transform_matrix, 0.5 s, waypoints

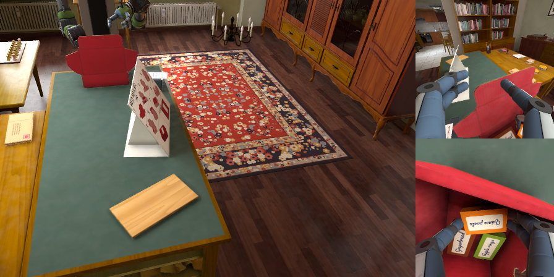R 655 -109 41, -5 12 -99, -93 -37 0, 73, tips 0 -45 145, 12 45 147, -12 45 147. L 730 43 340, 87 -42 -25, -46 -88 -13, 56, tips 0 37 146, 12 -36 146, -12 -36 147. Base. Camera 2459 -90 942, -74 29 -61, 32 95 6
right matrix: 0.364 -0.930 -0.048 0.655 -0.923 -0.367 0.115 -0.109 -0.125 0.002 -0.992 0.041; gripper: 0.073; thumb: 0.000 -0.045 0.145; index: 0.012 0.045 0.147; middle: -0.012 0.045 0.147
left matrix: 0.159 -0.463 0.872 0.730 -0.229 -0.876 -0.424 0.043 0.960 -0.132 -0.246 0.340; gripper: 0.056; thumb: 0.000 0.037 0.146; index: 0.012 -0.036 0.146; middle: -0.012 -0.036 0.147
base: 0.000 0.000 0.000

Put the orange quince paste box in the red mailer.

right matrix: 0.356 -0.933 -0.047 0.654 -0.926 -0.359 0.117 -0.109 -0.126 0.002 -0.992 0.026; gripper: 0.058; thumb: 0.000 -0.036 0.145; index: 0.012 0.036 0.146; middle: -0.012 0.036 0.147
left matrix: 0.158 -0.463 0.872 0.743 -0.229 -0.876 -0.424 0.023 0.961 -0.132 -0.244 0.352; gripper: 0.033; thumb: 0.000 0.024 0.146; index: 0.012 -0.024 0.146; middle: -0.012 -0.024 0.147
